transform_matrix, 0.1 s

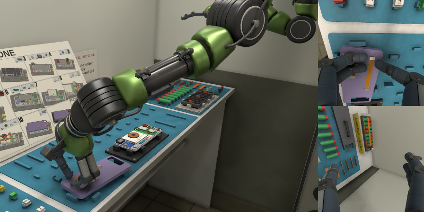R 503 -219 302, 76 0 -64, 64 0 76, 126, tips 0 -75 146, 12 74 147, -12 74 147. L 426 620 23, 10 -1 -99, 99 -7 10, 12, tips 0 15 130, 12 -14 131, -12 -14 131. Base. Camera 8 1018 425, 43 -83 -35, -87 -48 6
right matrix: 0.003 0.644 0.765 0.503 1.000 0.000 -0.003 -0.219 -0.002 0.765 -0.644 0.302; gripper: 0.126; thumb: 0.000 -0.075 0.146; index: 0.012 0.074 0.147; middle: -0.012 0.074 0.147
left matrix: 0.066 0.993 0.102 0.426 0.998 -0.066 -0.008 0.620 -0.002 0.103 -0.995 0.023; gripper: 0.012; thumb: 0.000 0.015 0.130; index: 0.012 -0.014 0.131; middle: -0.012 -0.014 0.131
base: 0.000 0.000 0.000

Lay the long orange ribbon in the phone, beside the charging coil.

right matrix: 0.003 0.644 0.765 0.503 1.000 -0.002 -0.002 -0.219 0.001 0.765 -0.644 0.302; thumb: 0.000 -0.076 0.146
left matrix: 0.067 0.992 0.102 0.426 0.998 -0.066 -0.007 0.620 0.000 0.103 -0.995 0.022; middle: -0.012 -0.015 0.131
